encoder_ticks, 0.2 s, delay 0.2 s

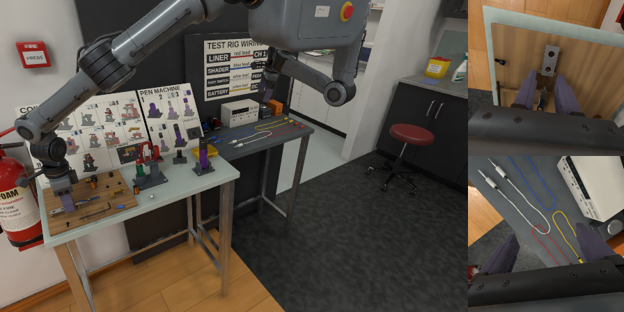R joints -10 5 -11 120 31 -99 95, 391 -218 1098, 19 8 -98, 91 -40 14, 94. L joints 4 58 -23 38 -54 -7 -46, 239 694 913, 0 0 -100, 100 1 0, 32. Torso joints 712. Base. Camera -601 650 1523, 70 -50 -51, -56 -83 5
1932,2100,1922,3412,2401,924,3127,94,2095,2707,1786,2481,1430,1969,1527,32,712,0,0,2048

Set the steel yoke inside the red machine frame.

1932,2099,1923,3412,2401,924,3127,94,2094,2707,1787,2482,1430,1969,1528,0,712,0,0,2048
